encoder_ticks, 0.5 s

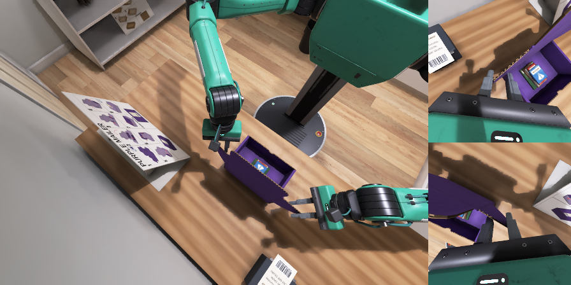R joints 98 34 -93 87 -88 77 -163, 694 -142 1019, 20 15 -97, 59 -81 0, 26. L joints 87 47 -88 99 83 -52 10, 695 157 997, 44 -45 -77, -70 -71 2, 25. Torso joints 608. Base. Camera 864 -19 1628, -26 -23 -94, -65 76 -1
3160,2435,985,3040,1045,2928,195,26,3042,2586,1052,3179,2993,1459,2157,25,608,0,0,2048

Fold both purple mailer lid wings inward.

3169,2441,975,3105,1017,2934,359,13,3065,2581,1019,3291,2788,1393,2521,14,608,0,0,2048
